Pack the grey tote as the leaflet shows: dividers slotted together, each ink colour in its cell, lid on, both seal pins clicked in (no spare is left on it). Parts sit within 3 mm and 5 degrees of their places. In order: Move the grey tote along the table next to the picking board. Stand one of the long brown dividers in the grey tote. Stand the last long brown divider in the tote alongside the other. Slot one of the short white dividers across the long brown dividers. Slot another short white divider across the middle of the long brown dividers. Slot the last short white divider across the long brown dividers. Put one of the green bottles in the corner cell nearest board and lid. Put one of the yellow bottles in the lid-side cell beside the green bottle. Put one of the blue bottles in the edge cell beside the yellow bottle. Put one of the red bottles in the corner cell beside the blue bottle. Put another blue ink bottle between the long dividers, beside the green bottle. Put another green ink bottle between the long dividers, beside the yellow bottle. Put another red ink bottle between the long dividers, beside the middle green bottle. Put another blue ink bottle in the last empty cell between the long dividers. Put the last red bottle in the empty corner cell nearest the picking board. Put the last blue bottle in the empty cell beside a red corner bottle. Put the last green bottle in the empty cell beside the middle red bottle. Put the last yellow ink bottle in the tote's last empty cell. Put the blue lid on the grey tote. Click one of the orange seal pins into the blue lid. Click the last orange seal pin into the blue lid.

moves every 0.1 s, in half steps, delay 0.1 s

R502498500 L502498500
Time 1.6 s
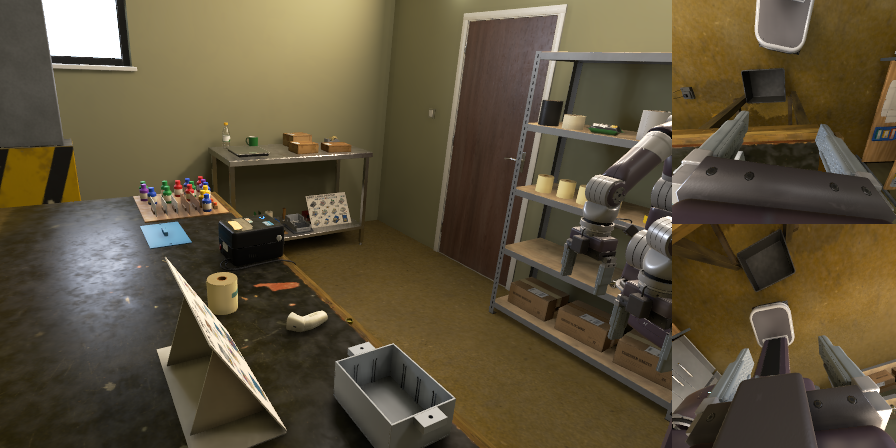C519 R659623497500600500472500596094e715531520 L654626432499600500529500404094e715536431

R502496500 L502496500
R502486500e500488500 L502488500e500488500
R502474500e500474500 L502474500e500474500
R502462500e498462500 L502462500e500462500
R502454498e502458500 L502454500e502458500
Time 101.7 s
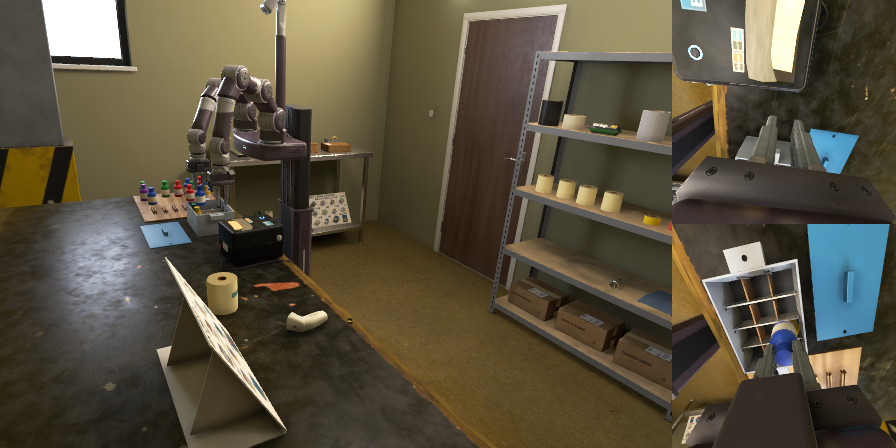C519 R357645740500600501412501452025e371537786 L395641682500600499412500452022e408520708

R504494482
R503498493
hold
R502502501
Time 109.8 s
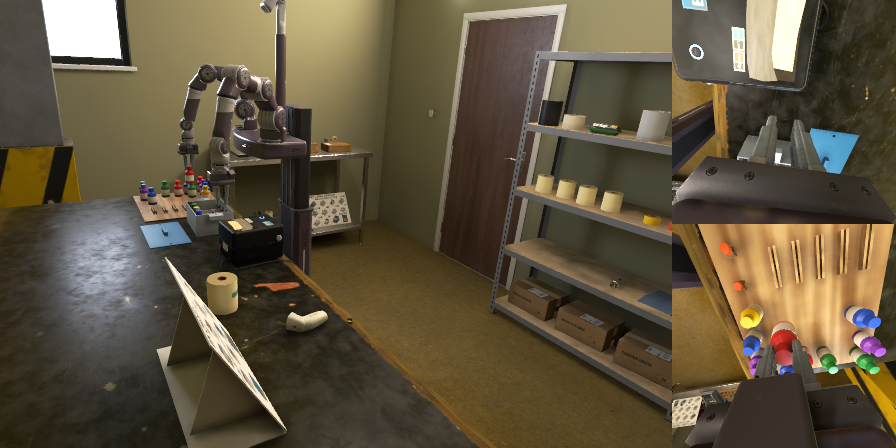C519 R319643828500600501413500451025e347522835 L395641682500600499413500452022e408520708

R546500396496500498500
R548500397
R548500397
R548500397
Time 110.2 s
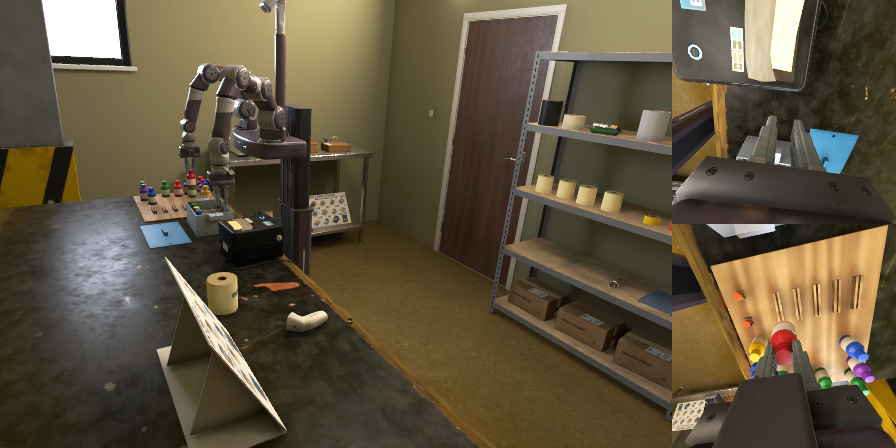C519 R328643807500600501413500452025e352522822 L395641682500600499412500452022e408520708

R546502396
R546502396
R546500396
R546500396
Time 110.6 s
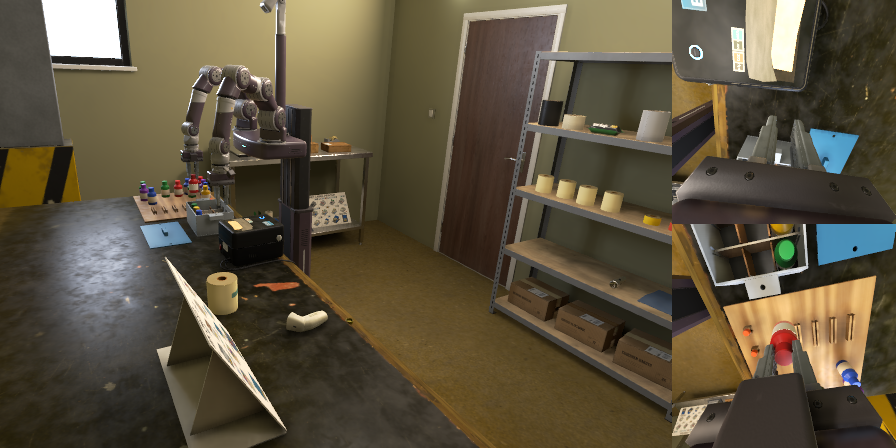C519 R337644785500600501412500452025e358524810 L395641682500600499412500452022e408520708

R547500399
R547500399
R546500396
R546500396
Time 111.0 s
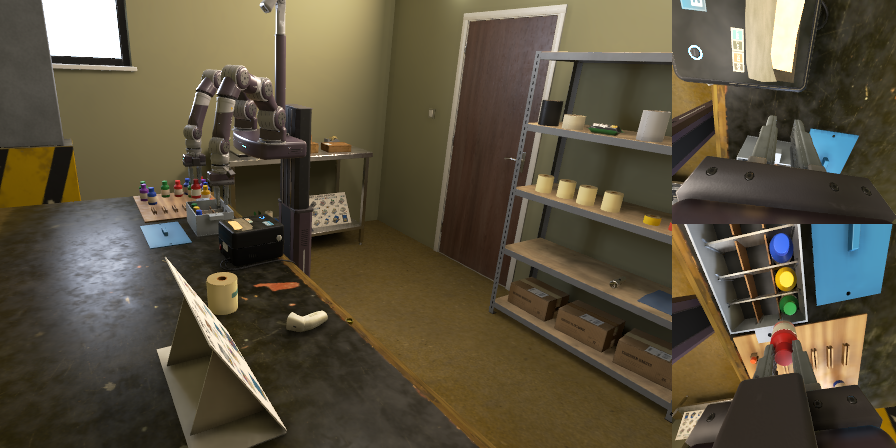C519 R346644764500600501412500452025e364528798 L395641682500600499412500452022e408520708

R546500398
R546500398
R545498400
R545498404
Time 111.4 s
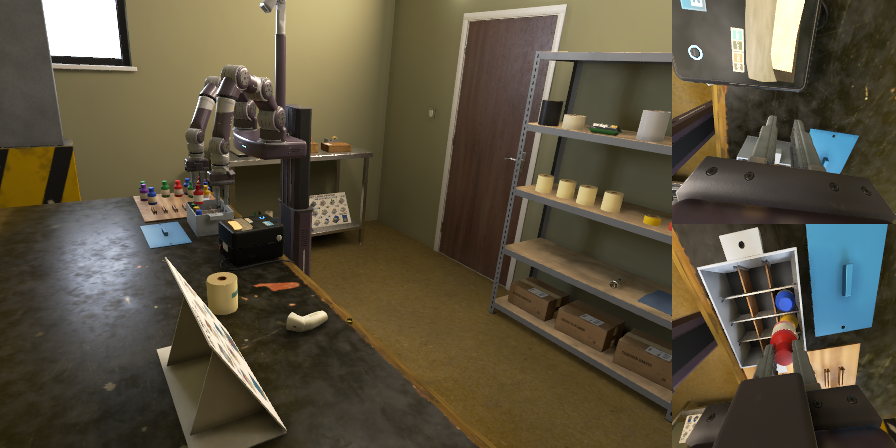C519 R355645742500600501412500452025e370536787 L395641682500600499412500452022e408520708

R540500415
R529498438496500498500
R519494465
R510494483
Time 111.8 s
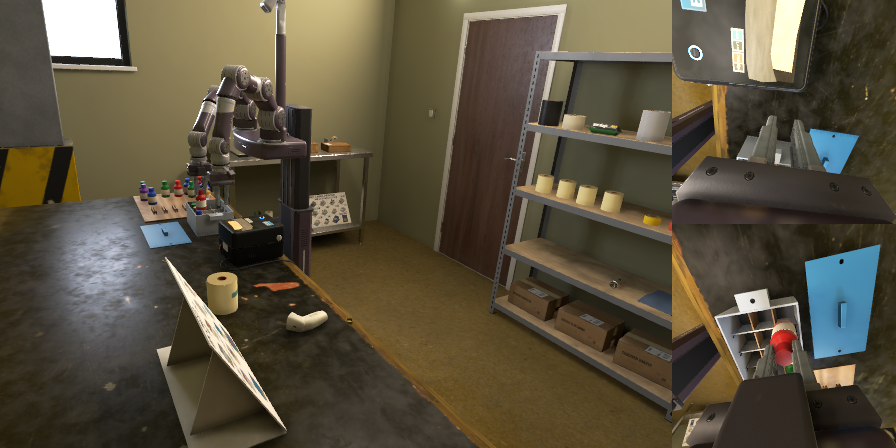C519 R362645724500600501412501452025e374544778 L395641682500600499412500452022e408520708

R505500494
hold
R501500503
hold
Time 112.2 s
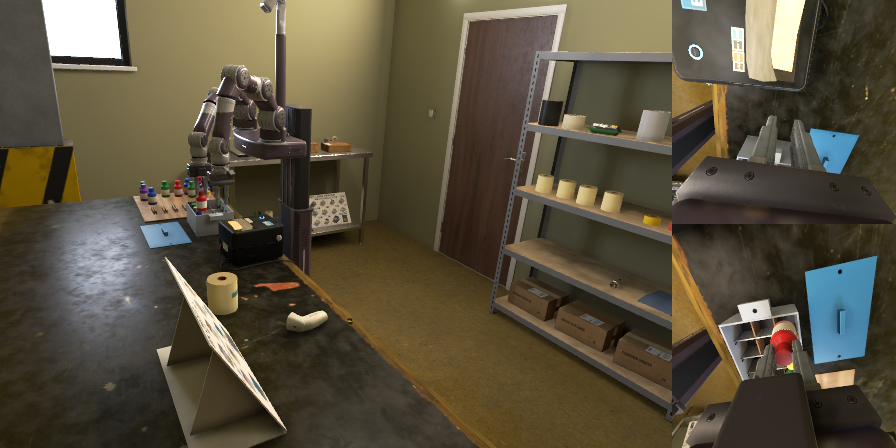C519 R364645722501600500412500452025e375546777 L395641682500600499412500452022e408520708

hold
R501498503
hold
R501500503
R496512503500502500500
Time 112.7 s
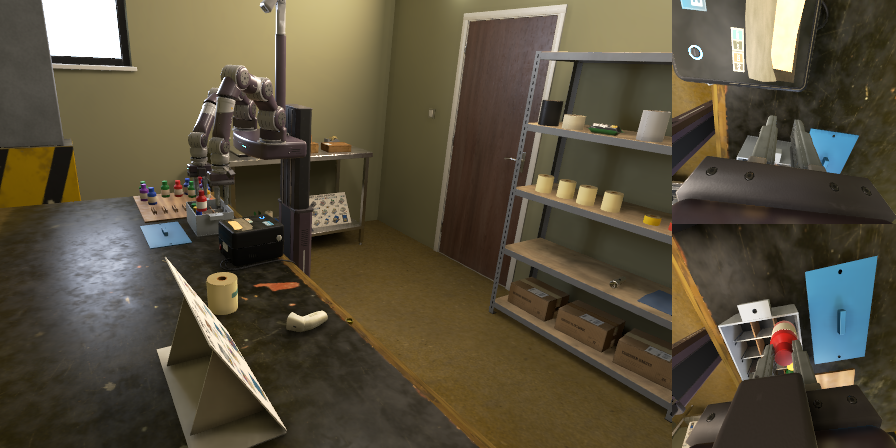C519 R364645722501600500412500452025e375546777 L395641682500600499412500452022e408520708

R492526503
R492544503
R497556501
R501566503
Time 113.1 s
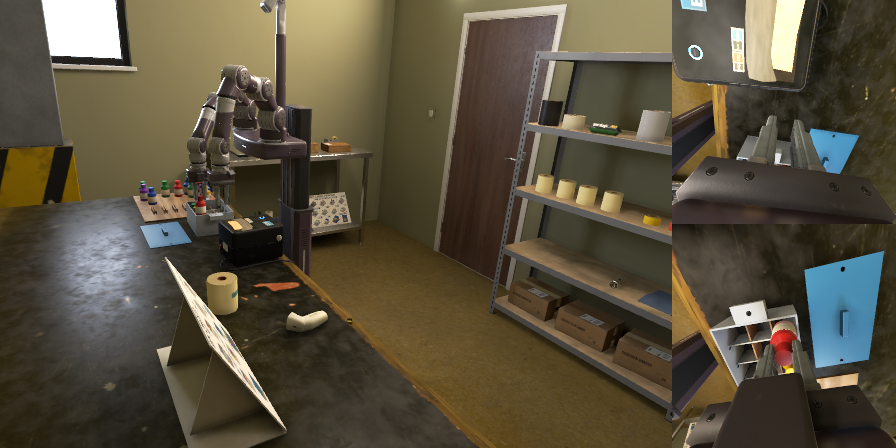C519 R362652722501600501412501452025e374551776 L395641682500600499412500452022e408520708

R501566503
R501562503
R501552503
R503538504
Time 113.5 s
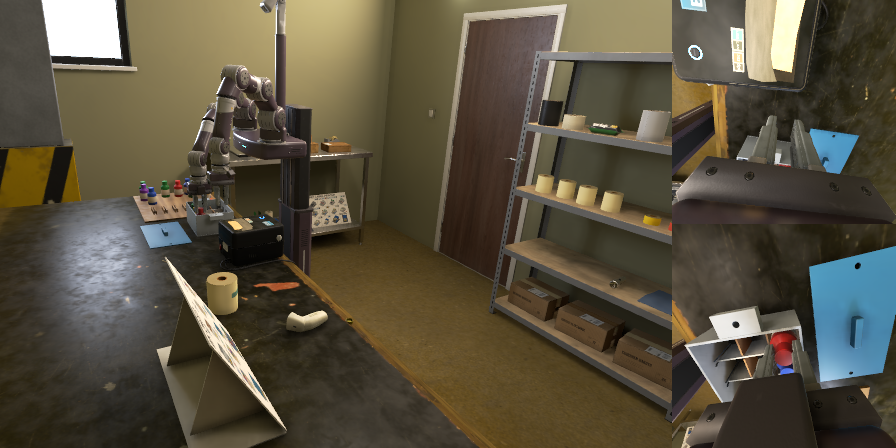C519 R362666721501600501412501452025e374563774 L395641682500600499412500452022e408520708

R501524503
R501512503
R501506503500502500510
R501500503500502500503
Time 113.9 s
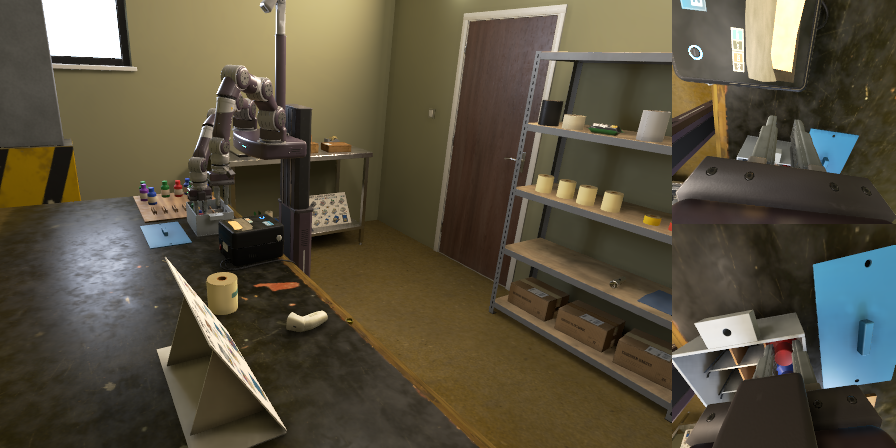C519 R362671721501600500412501453027e374568774 L395641682500600499412500452022e408520708

R501494503
R502470505
R502448510
R496442538
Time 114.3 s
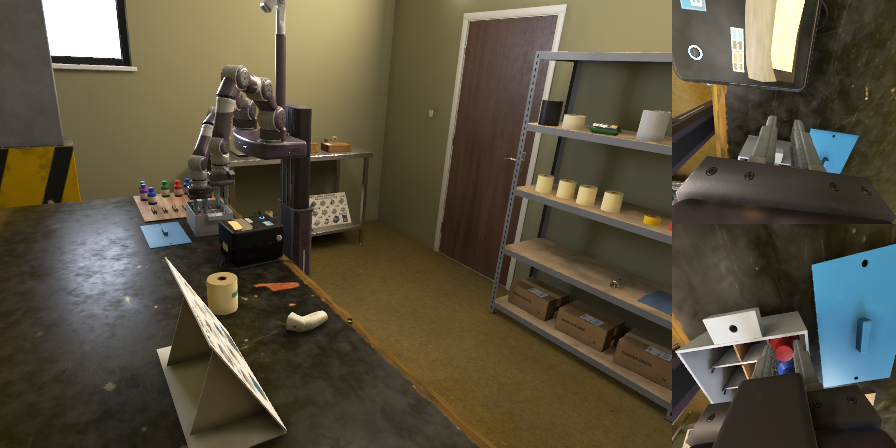C519 R363668722501600500412501453028e374567774 L395641682500600499412500452022e408520708

R486454573
R478474598
R474490612500500500518
R474498618
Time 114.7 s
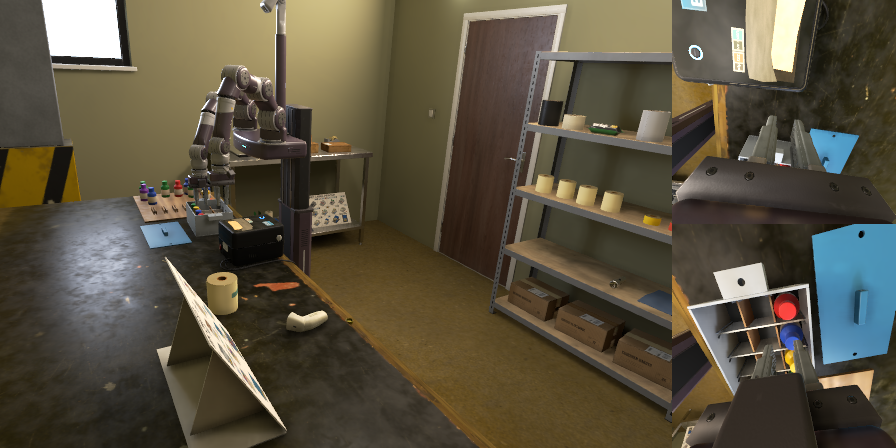C519 R359660736501600499412500453028e372551779 L395641682500600499412500452022e408520708

R474500618
R474500616
R474500616
R474500616504498502500
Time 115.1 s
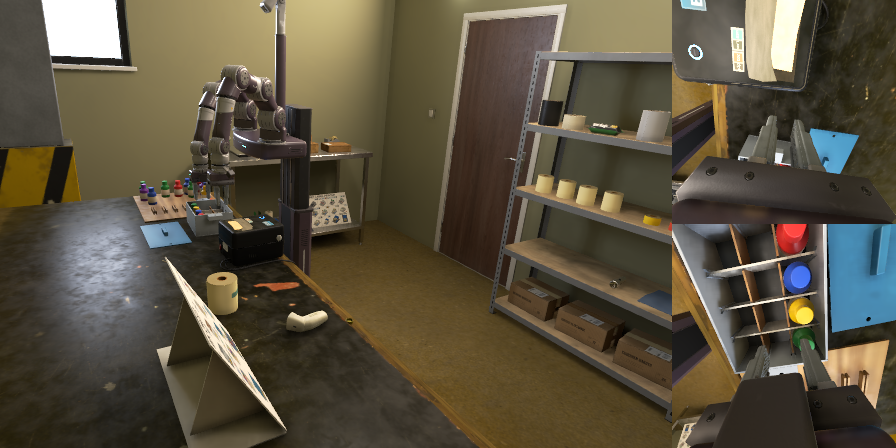C519 R354660760501600499412500453046e367541789 L395641682500600499412500452022e408520708

R476502617
R476502617
R474500618
R474500618
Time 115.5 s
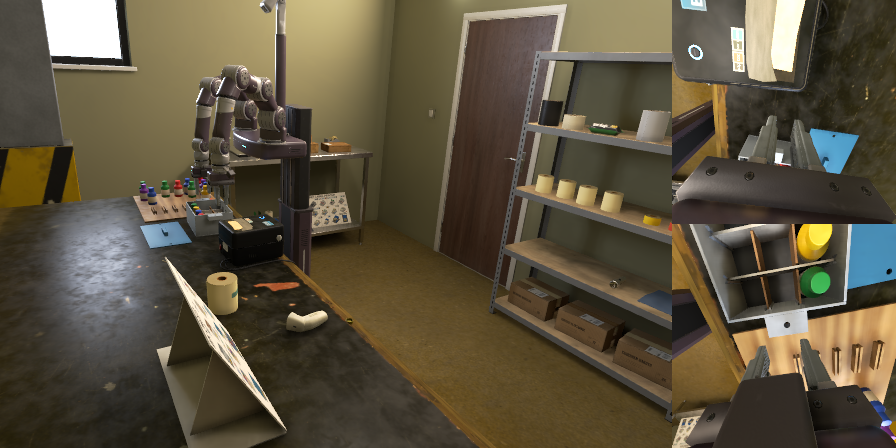C519 R349660783501600499412500452046e361536799 L395641682500600499412500452022e408520708

R474500616
R474502616e465496570
R474502618e471498581 Le499502502
R475500621e476500588 Le498500499
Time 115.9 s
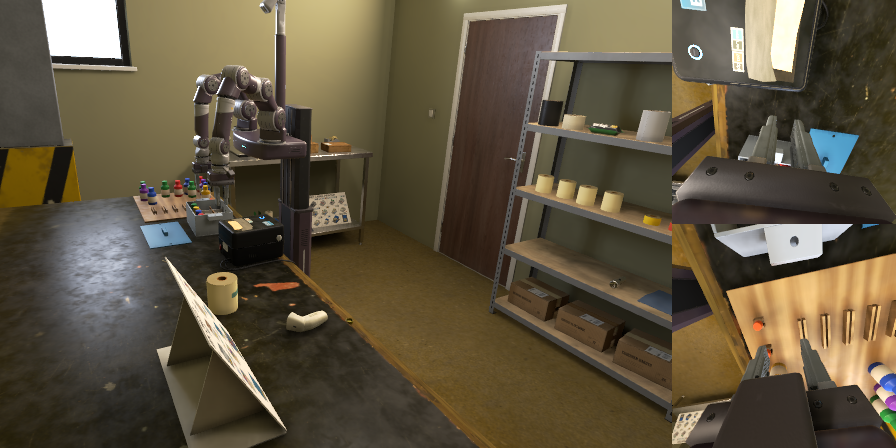C519 R343661806500600500412500452046e353534812 L395641682500600499412500452022e408520708

R475500621e476498588
R475502619e466500586
R475500619e466500588
R473500613
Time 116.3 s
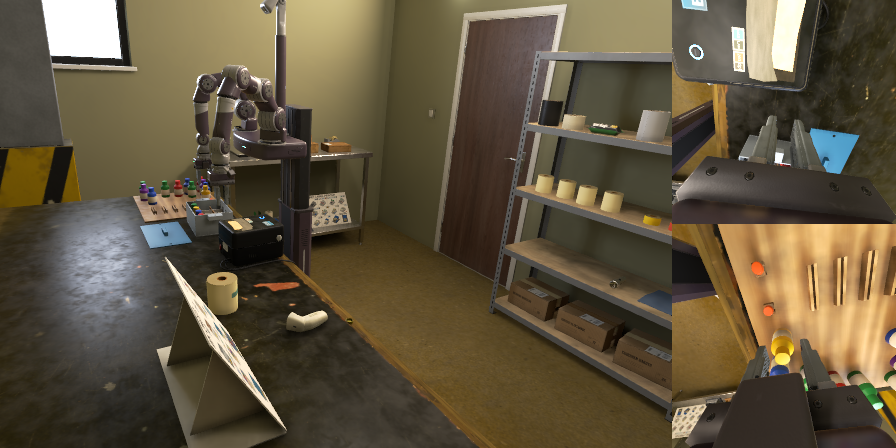C519 R339661830500600500412500452046e347534830 L395641682500600499413500452022e408520708

R473498609
R476496588
R485494561504498502500
R492496532
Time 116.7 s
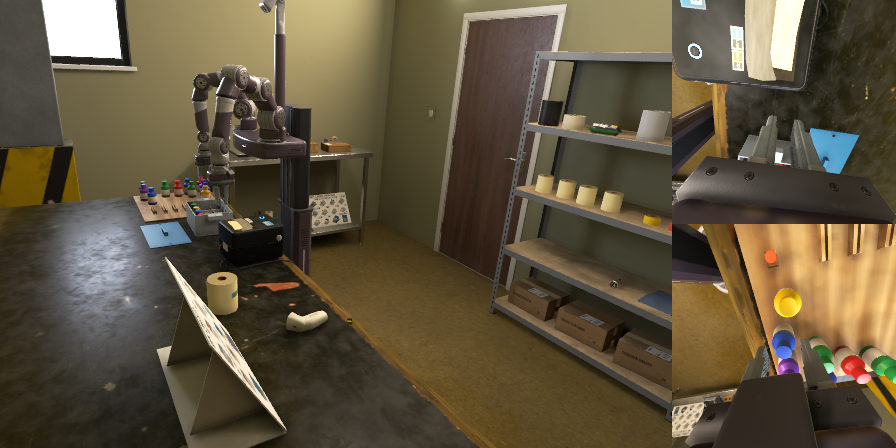C519 R334661849501600498412500452046e338534849 L395641683500600499412500452022e408520708

hold
R496498503
hold
hold
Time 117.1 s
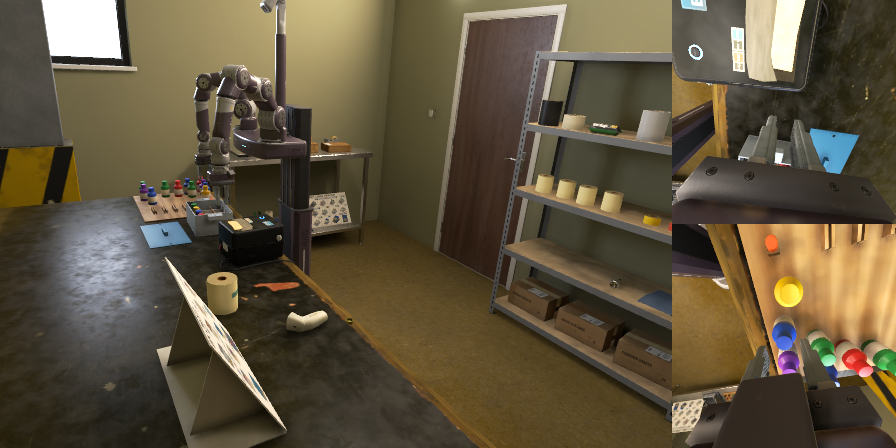C519 R333661852501600500413500451046e341534851 L395641682500600499412500452022e408520708

hold
R502520501500502500496
R500540500
R502542501
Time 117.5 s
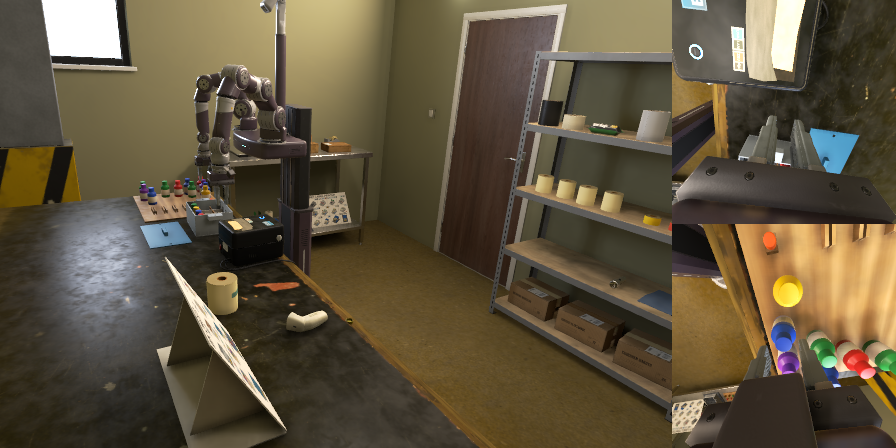C519 R333664852501600500412501452042e341535851 L395641682500600499412500452022e408520708

R502532501
R502518501
hold
hold
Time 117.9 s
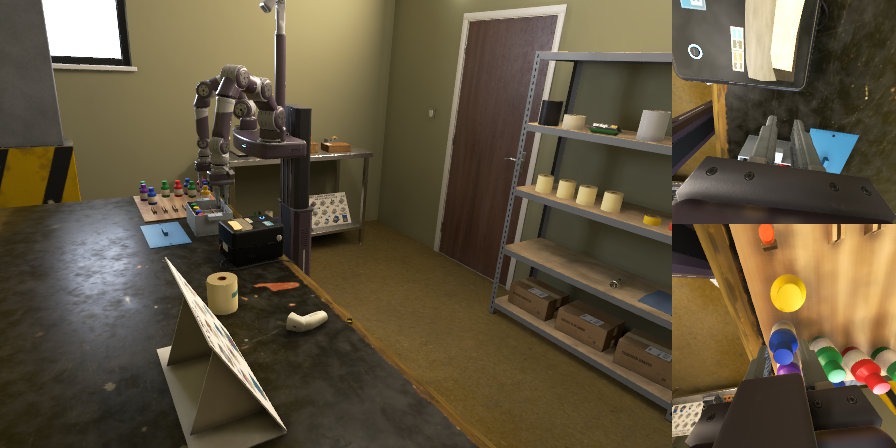C519 R333670851501600500412501452042e341543851 L395641682500600499412500452022e408520708

R502498501500500500460
R502498501500500500460
R501498503500500500473
hold
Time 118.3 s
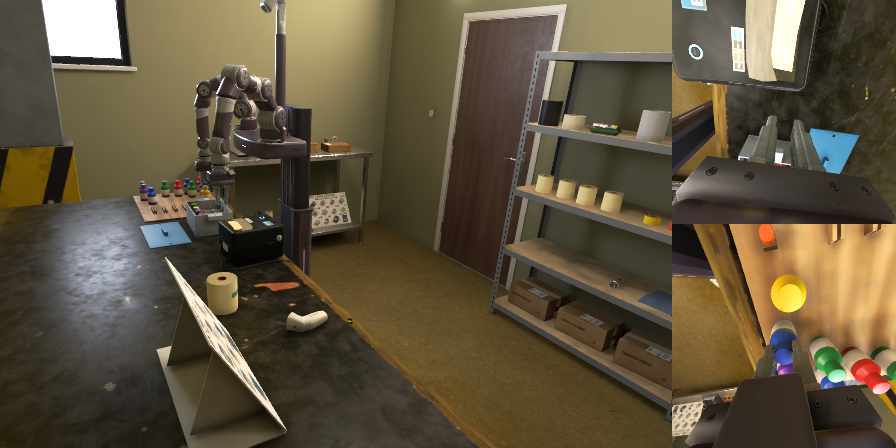C519 R333670851501600500412501452025e341543851 L395641682500600499412500452022e408520708

hold
R502498501
hold
R502492501
R502468501
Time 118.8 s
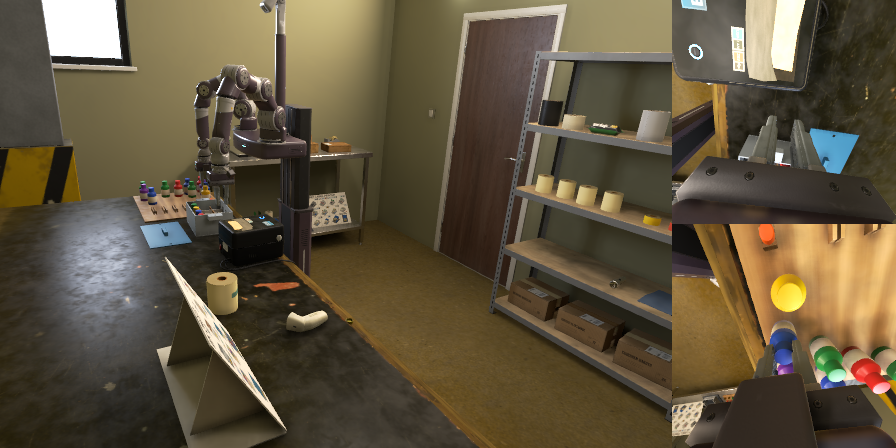C519 R333670852501600500412501452025e341543851 L395641682500600499412500452022e408520708

R502440501
R502412501
R505400494
R510402474
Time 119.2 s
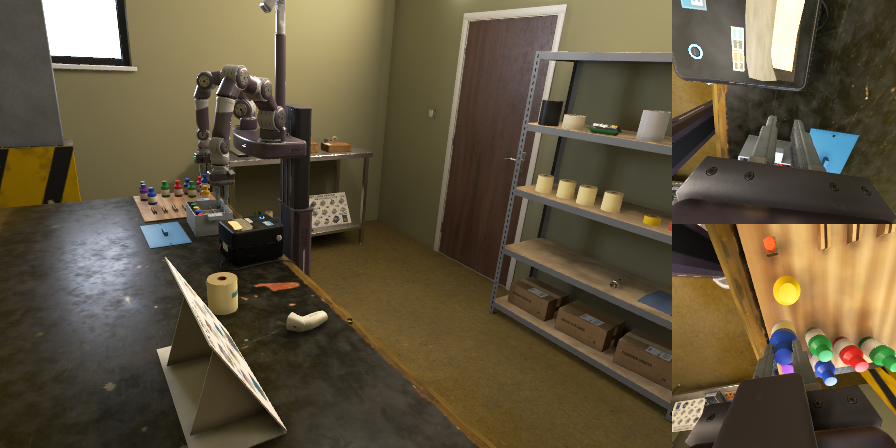C519 R333655851500600500412500452025e342531851 L395641682500600499412500452022e408520708

R517424449e530430459
R525460419e550466440 Le499502502
R532490398e537494427 Le498500499
R535502388e523502418
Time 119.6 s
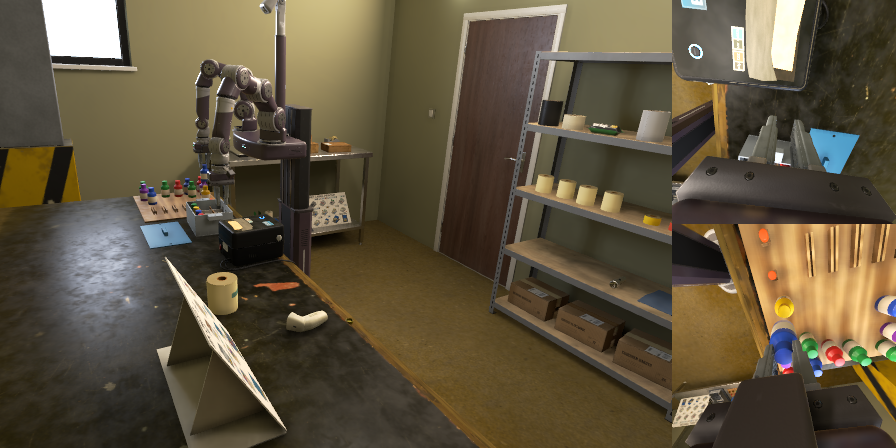C519 R336643839500600501412501452025e349517843 L395641682500600499412500452022e408520708

R531502386e524504421
R531502386
R532500389
R534500390
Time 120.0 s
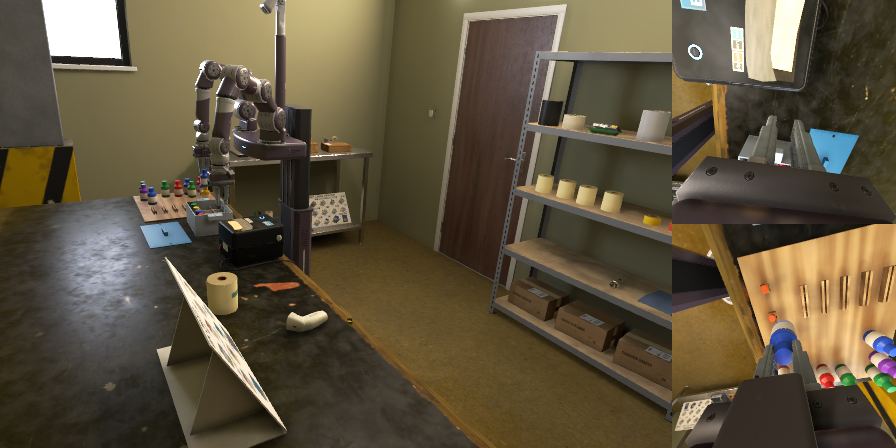C519 R342644816500600501412501452025e354517825 L395641682500600499412500452022e408520708

R532500389496502498500
R533500387
R533502387
R532502389
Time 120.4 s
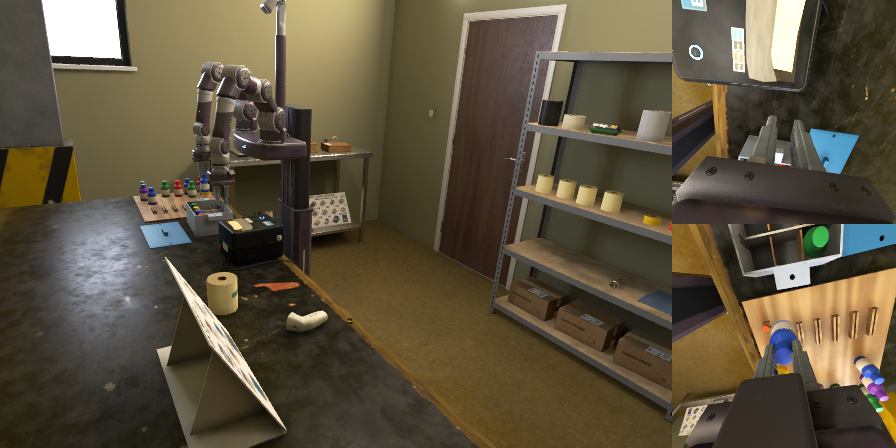C519 R348644793500600501412501453025e360519811 L395641682500600499412500452022e408520708

R529500390
R529500396
R526500411
R520496439
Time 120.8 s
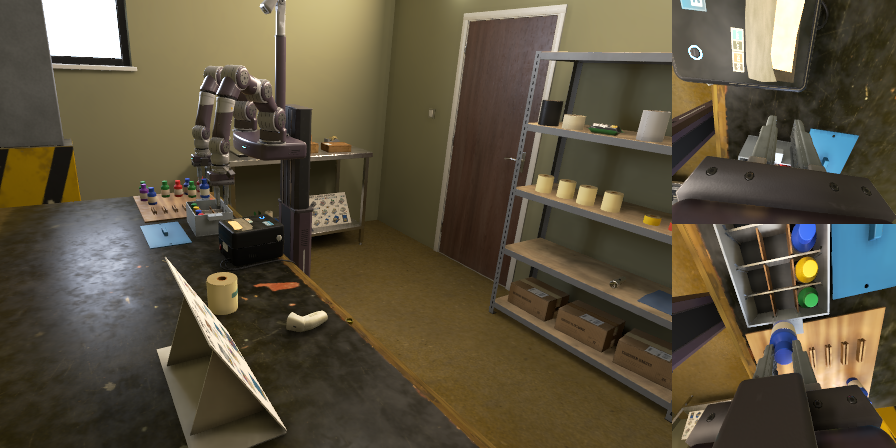C519 R354645770500600501412501453025e366524799 L395641682500600499412500452022e408520708

R512494464
R506498483
R502500492
hold
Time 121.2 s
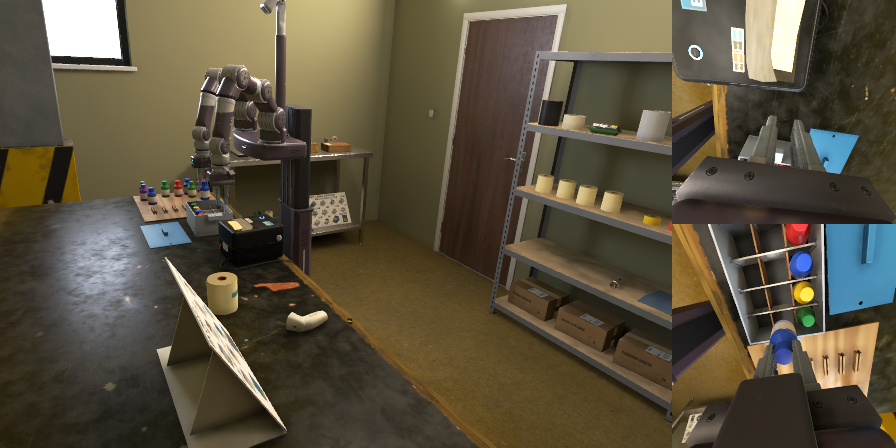C519 R356645763501600501412501453025e368526795 L395641682500600499412500452022e408520708

R502500501
R501500503
hold
hold
hold
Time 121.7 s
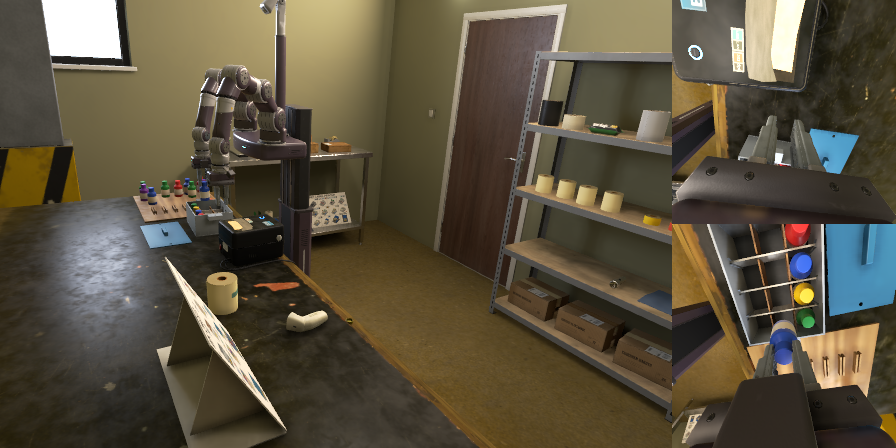C519 R356645763501600500412501453025e368526794 L395641682500600499412500452022e408520708

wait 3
R500498504
hold
hold
R499518502500502500500
R498542499498504499500
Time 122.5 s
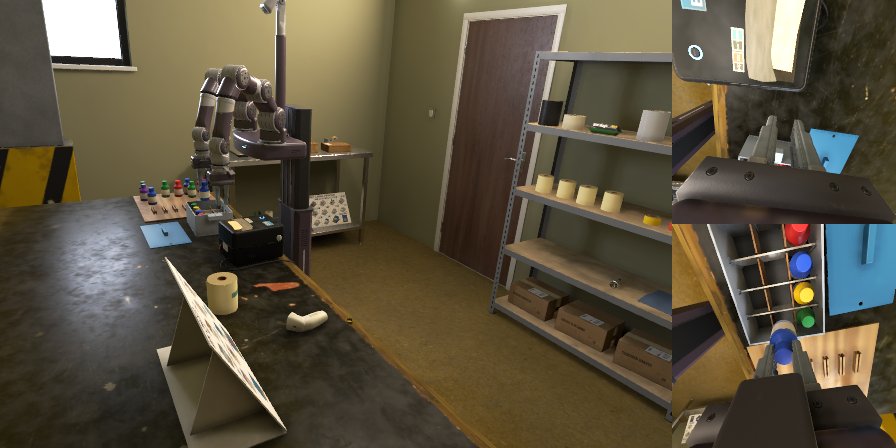C519 R356645763501600500412501453025e368526795 L395641682500600499412500452022e408520708

R498564499
R499574502
R501580503
R503574504
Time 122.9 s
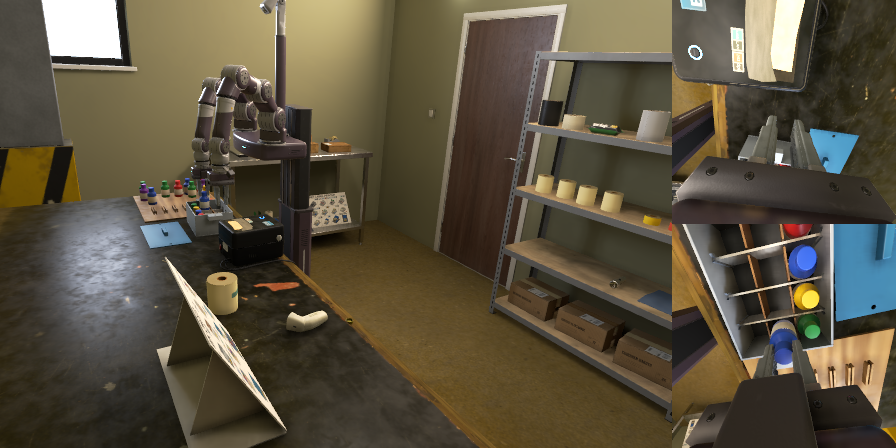C519 R355659762501600500411501454025e366536790 L395641682500600499412500452022e408520708

R503556504
R500536504
R501518503
R501508503499500502510
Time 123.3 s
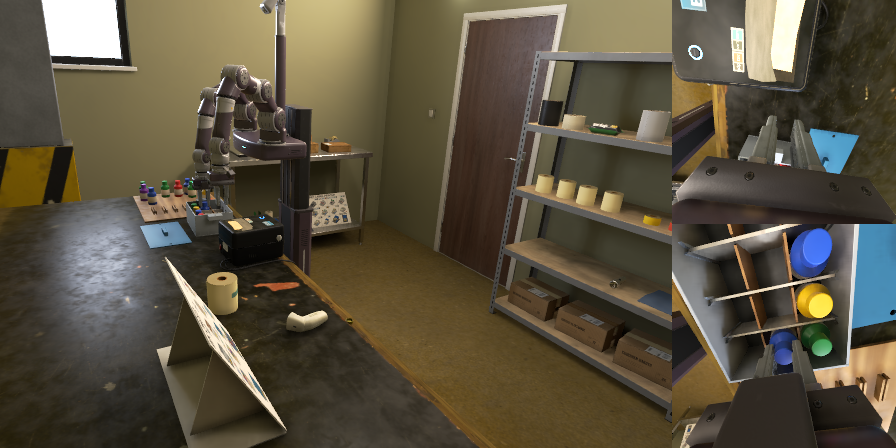C519 R355670762501600500411501454025e365547786 L395641682500600499412500452022e408520708

R501502503500500500503
R501496503500500500500
R501470503
R498446508
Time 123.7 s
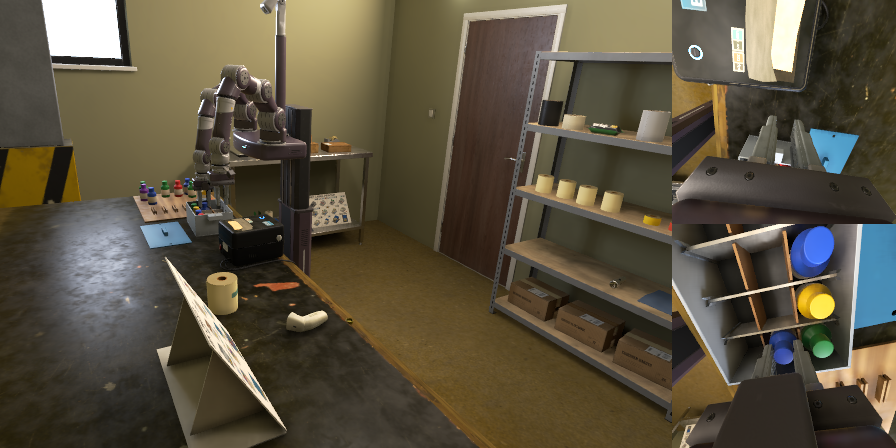C519 R355670762501600500411501454028e365548786 L395641682500600499412500452022e408520708

R487444533
R474456561
R463476584
R457492597502498501518
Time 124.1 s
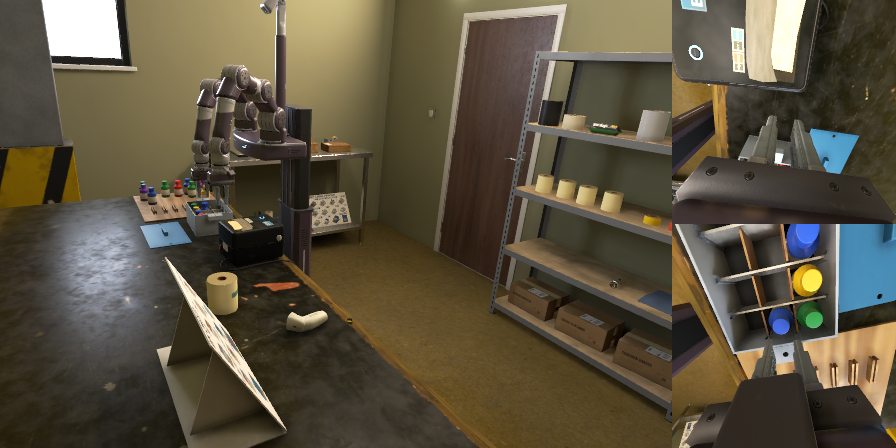C519 R352660770501600499411500454028e363538791 L395641682500600499412500452022e408520708

R455500600
R455500600
R455500600
R454502602
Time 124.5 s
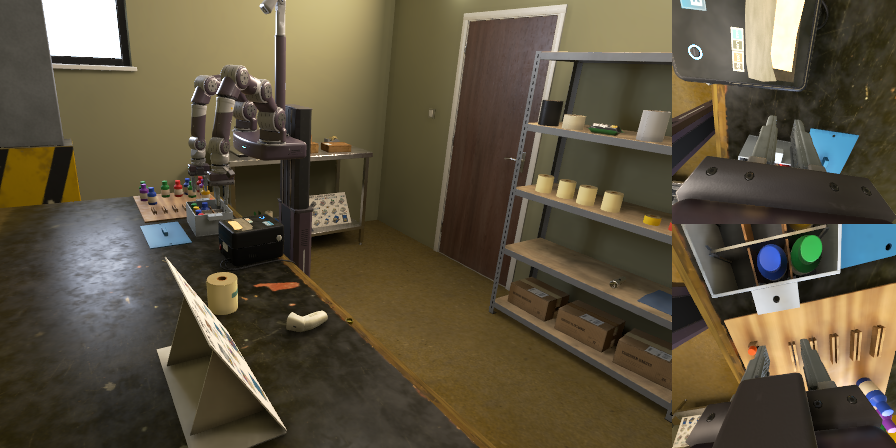C519 R342660790501600499411500454046e354534802 L395641682500600499412500452022e408520708

R454502602
R456502603
R456500603502498501500
R455502605
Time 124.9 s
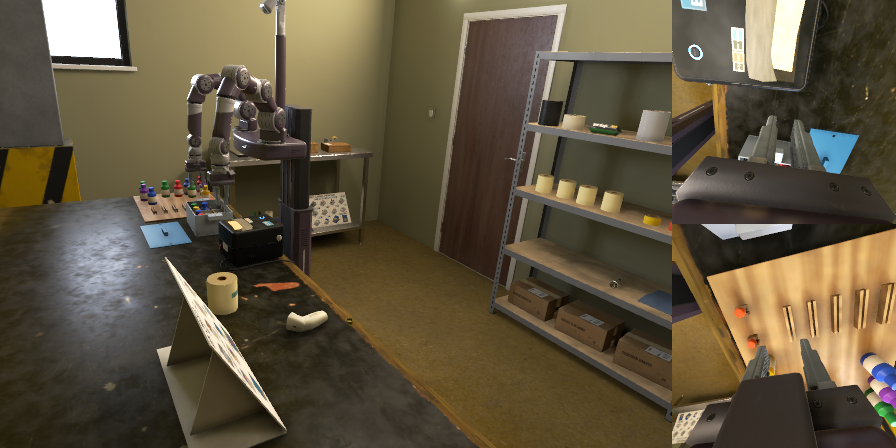C519 R333660810501600499412501453046e345534816 L395641682500600499412500452022e408520708

R456502603e464504578 Le498500499
R456502603
R456500603
R456500603
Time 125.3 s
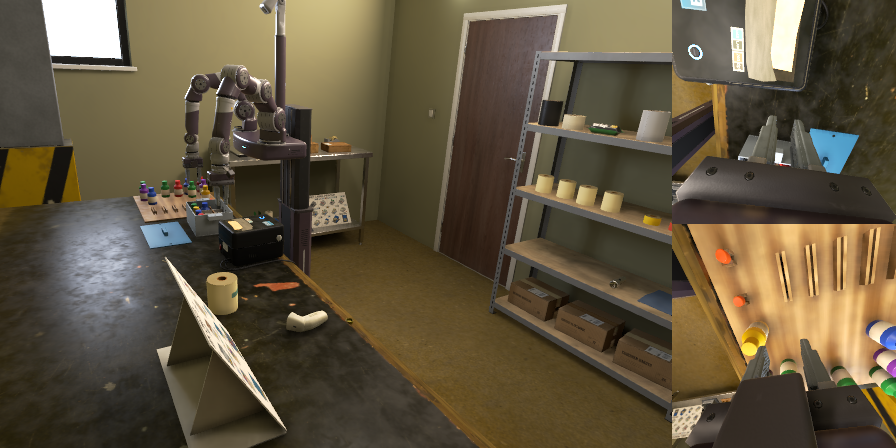C519 R324660830501600499412501453046e339534832 L395641682500600499412500452022e408520708

R455500600502498501500
R460500596
R469500576
R480498552
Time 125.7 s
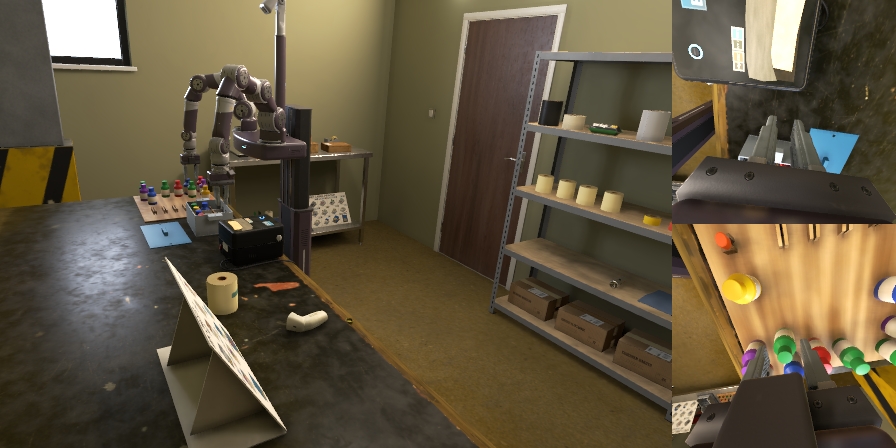C519 R315661849501600499412500452046e334535848 L395641682500600499412500452022e408520708

R490498526
R498500510
hold
R502500501502500501500
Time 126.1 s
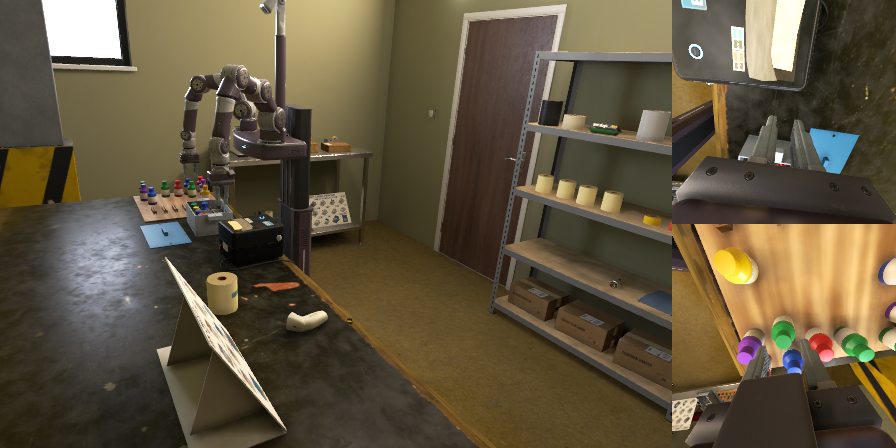C519 R313661854501600499412501452046e333536852 L395641682500600499412500452022e408520708

hold
hold
R504520502500500500496
R504540500
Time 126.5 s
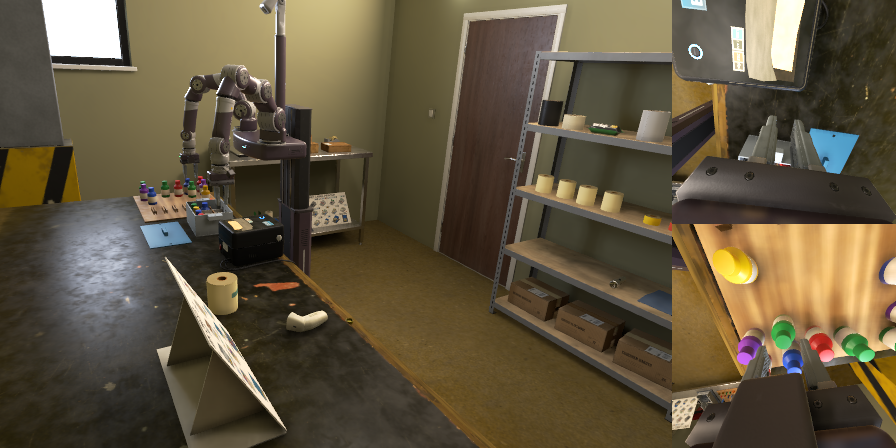C519 R313661854501600500412501452043e333536852 L395641682500600499412500452022e408520708

R504544500
R500534500
R502518501
hold
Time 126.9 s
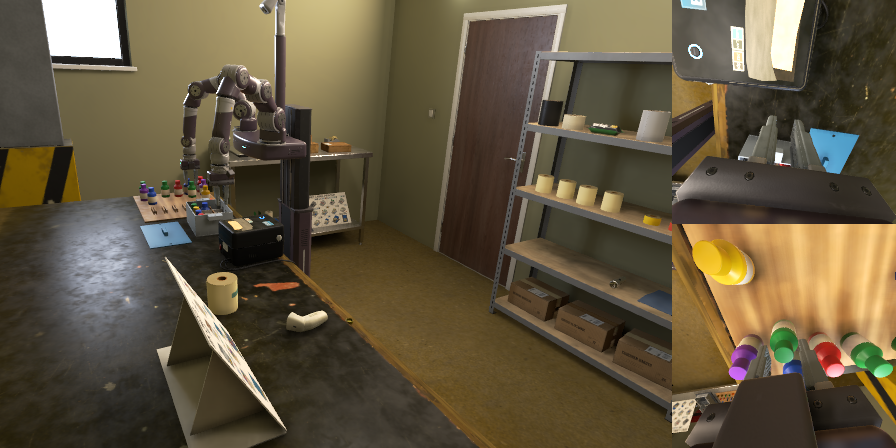C519 R313670854501600500412501452042e330543852 L395641682500600499412500452022e408520708

hold
R502498501500500500460
R501500503500500500460
R499500502500500500464
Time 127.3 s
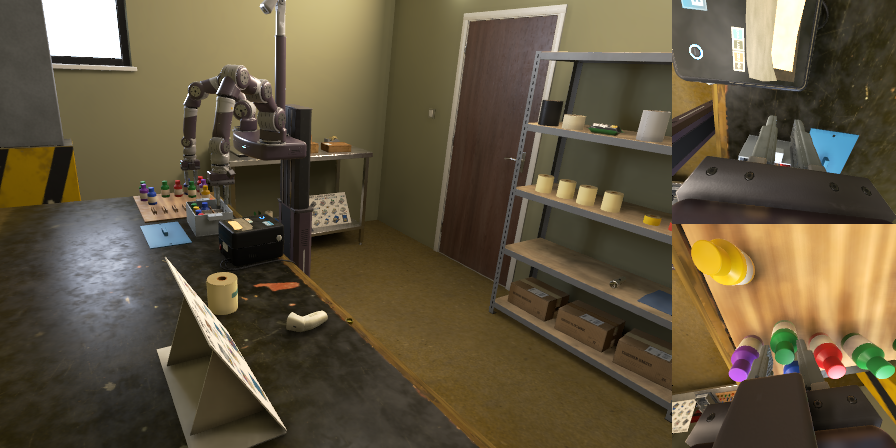C519 R313670854501600500412501452025e330544852 L395641682500600499412500452022e408520708

hold
R502496501 Le506506505
R502474501499500502500
R502446501
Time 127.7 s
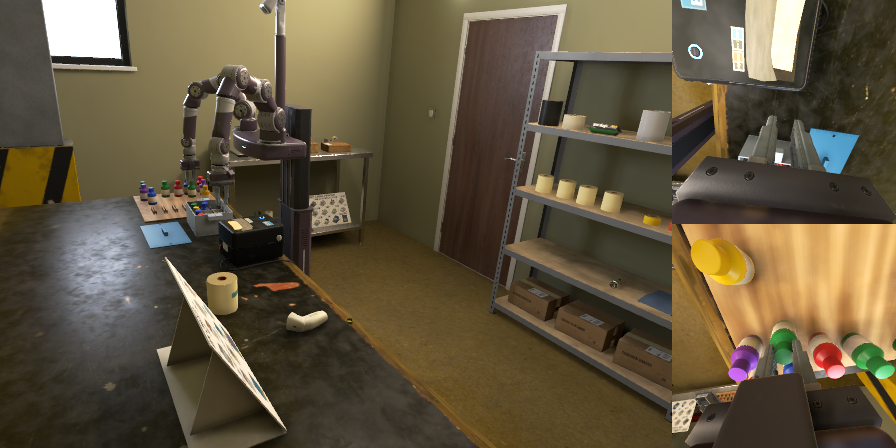C519 R313669854501600500412501452025e330544852 L395641682500600499412500452022e408520708

R502416501
R505400498
R513398482
R521412459
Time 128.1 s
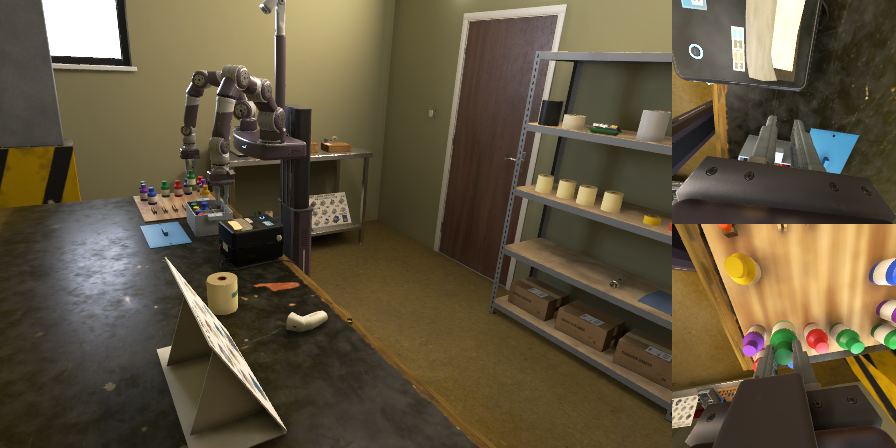C519 R313652853500600500412500452025e336530851 L395641682500600499412500452022e408520708

R534448432
R544482410
R552500398
R553500397498502499500
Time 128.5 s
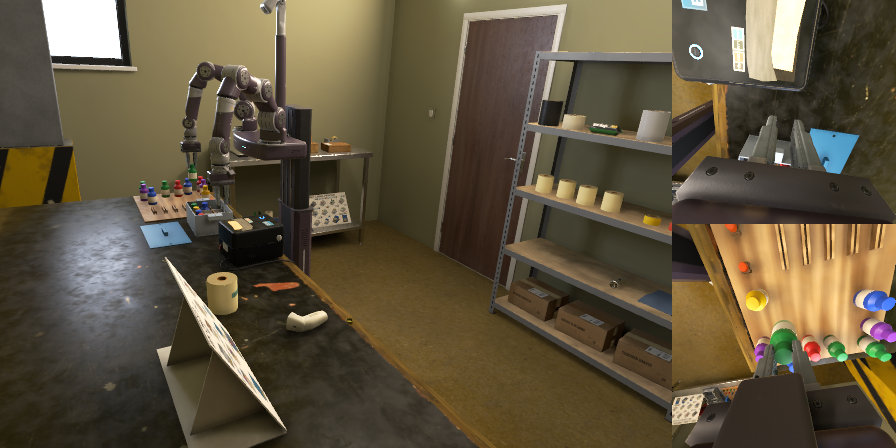C519 R320643838500600501412501452025e344520842 L395641682500600499412500452022e408520708

R553500397
R553500397
R555502397496500498500
R555502397
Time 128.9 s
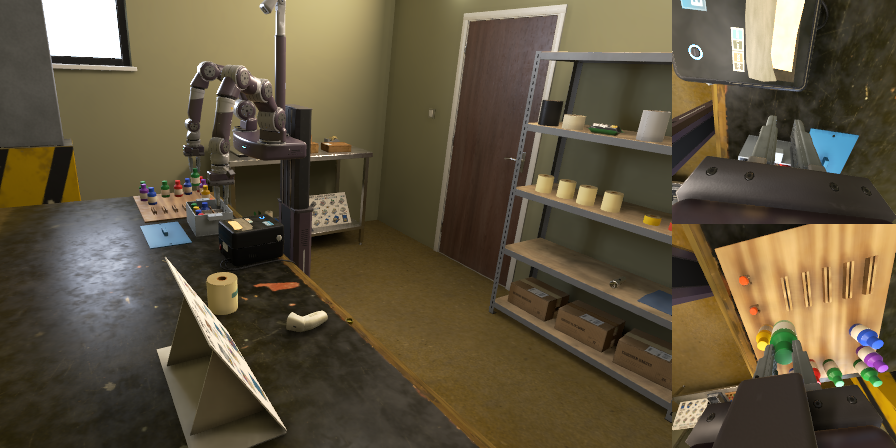C519 R331643817500600502412500453025e350519828 L395641682500600499412500452022e408520708

R553502397
R551500396497502496500
R553500397
R553500397
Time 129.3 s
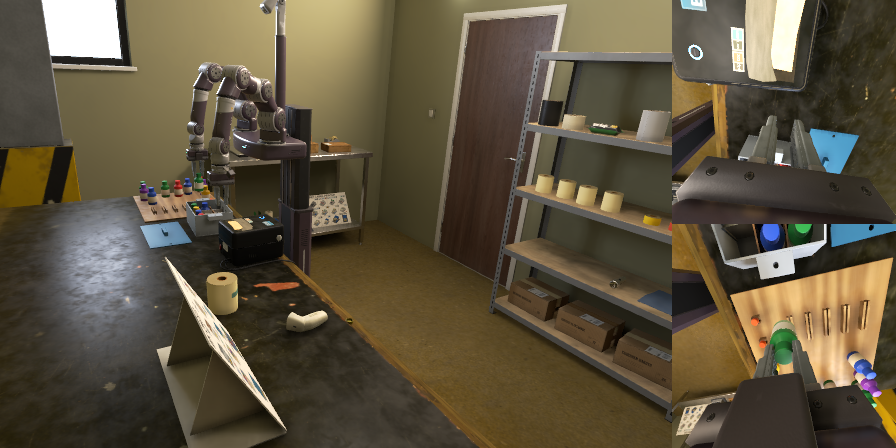C519 R341644795500600501412501453025e357520814 L395641682500600499412500452022e408520708

R552500398
R552500398
R552500398
R552500398496502498500
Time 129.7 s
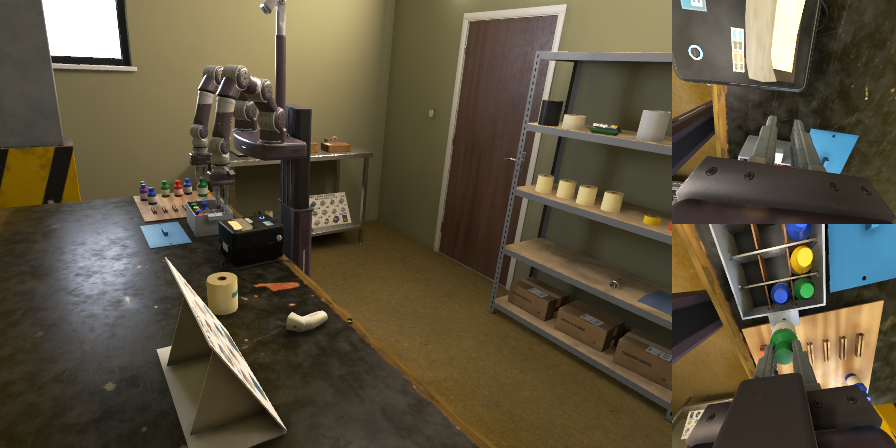C519 R351644774500600501412501453025e364523802 L395641682500600499412500452022e408520708

R549500406
R544500415
R532498440
R520494463
